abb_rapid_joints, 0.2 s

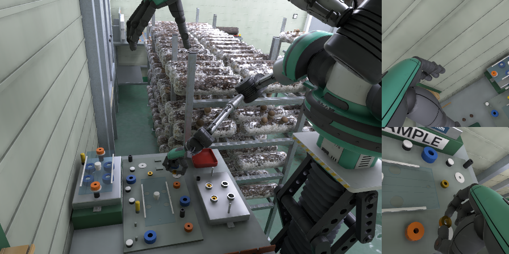R joints 23 51 -56 100 10 -70 91, 445 -285 40, 1 1 -100, 81 -58 0, 6, tips 18 31 106, 18 62 108, 7 43 65, -10 41 58, -21 40 52. L joints 118 5 -82 61 -101 93 -125, 533 -51 604, 0 0 -100, -100 0 0, 96, tips 15 12 123, 21 -106 124, 4 -106 125, -13 -107 122, -28 -104 102. Torso joints 448. Base. Camera 604 525 720, -22 -85 -48, -97 22 6
T_ROB_R: MoveAbsJ [23.2,50.7,-56.3,99.7,10.0,-69.9,90.7], vmax, fine, tool0;
T_ROB_R: g_MoveTo 6.4;
T_ROB_R: Set_thumb [17.6,31.2,106.3];
T_ROB_R: Set_index [17.8,61.8,108.1];
T_ROB_R: Set_middle [6.7,43.5,65.4];
T_ROB_R: Set_ring [-9.6,40.8,57.7];
T_ROB_R: Set_little [-21.3,40.4,52.4];
T_ROB_L: MoveAbsJ [118.4,5.1,-81.7,61.4,-101.1,92.6,-124.6], vmax, fine, tool0;
T_ROB_L: g_MoveTo 96.0;
T_ROB_L: Set_thumb [15.0,12.0,123.1];
T_ROB_L: Set_index [21.1,-105.7,124.2];
T_ROB_L: Set_middle [3.9,-106.2,125.3];
T_ROB_L: Set_ring [-12.6,-106.9,121.5];
T_ROB_L: Set_little [-28.1,-104.4,102.2];
Set_torso [448.3];
Set_base [0.0,0.0,0.0];

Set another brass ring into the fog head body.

T_ROB_R: MoveAbsJ [19.6,51.0,-57.3,108.3,6.3,-76.6,95.0], vmax, fine, tool0;
T_ROB_R: g_MoveTo 0.0;
T_ROB_R: Set_thumb [17.7,37.5,103.0];
T_ROB_R: Set_index [19.3,54.6,104.3];
T_ROB_R: Set_middle [6.7,44.5,63.4];
T_ROB_R: Set_ring [-10.6,41.8,56.7];
T_ROB_R: Set_little [-21.2,41.0,51.0];
Set_base [0.1,-0.1,0.0];
